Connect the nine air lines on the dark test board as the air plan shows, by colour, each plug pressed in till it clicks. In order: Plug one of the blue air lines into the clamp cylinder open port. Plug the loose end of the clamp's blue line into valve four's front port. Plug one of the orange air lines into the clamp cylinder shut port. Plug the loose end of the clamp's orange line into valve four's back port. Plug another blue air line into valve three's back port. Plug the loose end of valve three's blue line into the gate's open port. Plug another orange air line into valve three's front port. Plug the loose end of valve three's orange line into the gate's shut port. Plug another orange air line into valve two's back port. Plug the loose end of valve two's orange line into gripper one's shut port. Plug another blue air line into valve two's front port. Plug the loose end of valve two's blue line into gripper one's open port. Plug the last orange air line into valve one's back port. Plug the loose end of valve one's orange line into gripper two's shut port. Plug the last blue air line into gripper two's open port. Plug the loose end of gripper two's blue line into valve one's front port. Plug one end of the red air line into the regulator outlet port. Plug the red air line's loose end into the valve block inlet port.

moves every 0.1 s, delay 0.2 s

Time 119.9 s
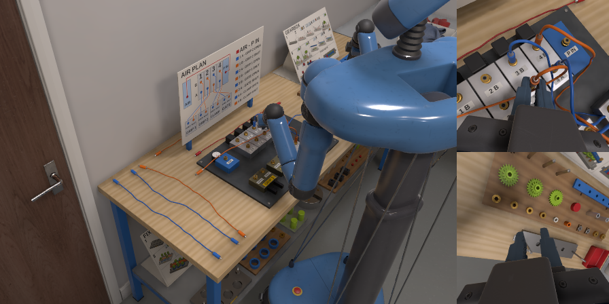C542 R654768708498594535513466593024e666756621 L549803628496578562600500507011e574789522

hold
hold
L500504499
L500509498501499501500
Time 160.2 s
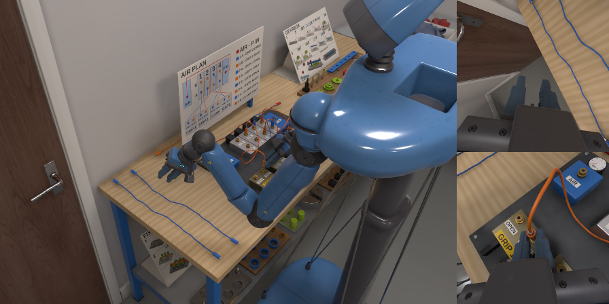C542 R544805568433571477468500595011e650786544 L450769514440579511580560506024e533783486

R500506500
hold
hold
hold
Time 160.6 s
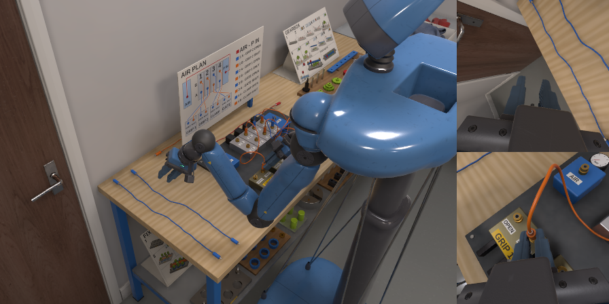C542 R543808568432570477468500595011e651786544 L450769514440579511580560506024e533783486

R501507500
R501511500
R501513500
R501515500
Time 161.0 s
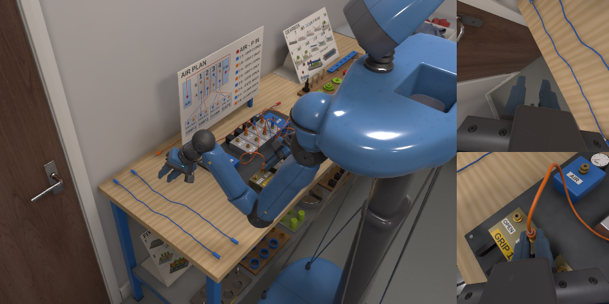C542 R544809568432569477468499595011e651786544 L450769514440579511580560506024e533783486

R501513500
R501511500
R501507500
R501503500
R501500500
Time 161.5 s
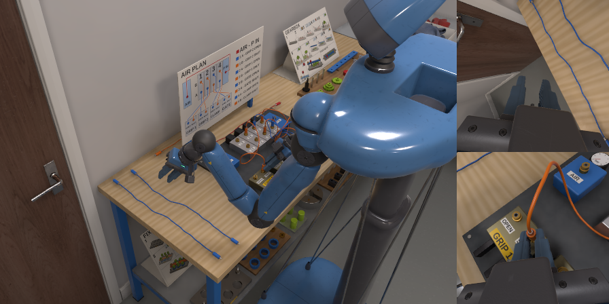C542 R543810568431569477468499595011e652785543 L450769514440579511580560506024e533783486

R501498500
L501499500
hold
hold
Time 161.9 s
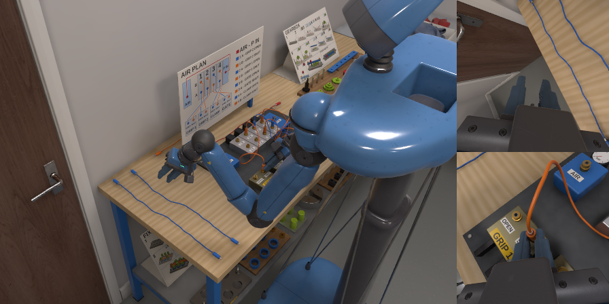C542 R543810568433571477468500595011e651786544 L450770514440579511580560506024e533784486

hold
R501500500
hold
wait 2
R500500500500500500500
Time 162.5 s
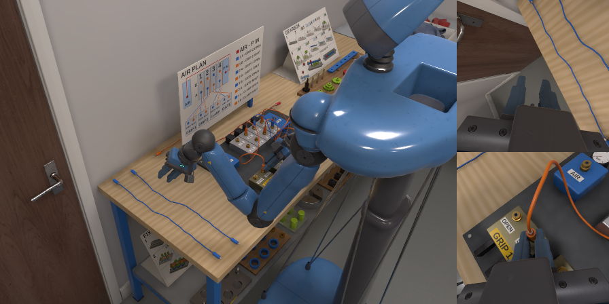C542 R543810568433571477468500595011e651786544 L450769514440579511580560506024e533783486

hold
hold
hold
R500500500500500500513
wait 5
